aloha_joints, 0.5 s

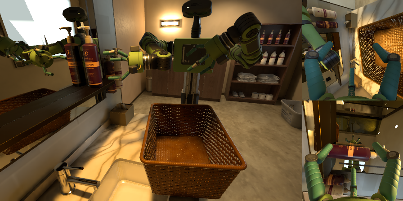R joints 104 10 -124 53 -142 105 -22, 674 -326 1247, 30 -95 -4, 60 16 79, 102. L joints 85 13 -44 53 -76 102 -113, 552 3 1227, -21 -73 -66, -43 67 -61, 102. Torso joints 798. Camera 1227 17 1357, -88 -25 -40, -27 96 -1
[1.479, 0.232, -0.760, 0.927, -1.332, 1.777, -1.967, 1.00, 1.818, 0.171, -2.170, 0.918, -2.479, 1.841, -0.378, 1.00, 0.798]

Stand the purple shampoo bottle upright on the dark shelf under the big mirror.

done
